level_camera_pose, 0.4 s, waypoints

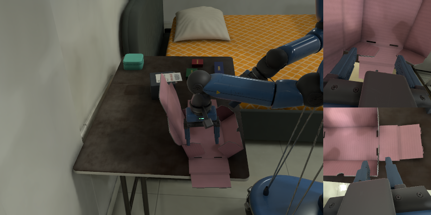R 236 724 1085, -67 75 -2, -11 -7 99, 36. L 105 741 878, 6 100 -1, 100 -6 -3, 84. Camera 828, -3 57 82, 100 4 0
R559681521433575498489493599036 L526685470506600499600494497084

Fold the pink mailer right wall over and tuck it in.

R562684521422563503504500600036 L527688469511599499599489496084
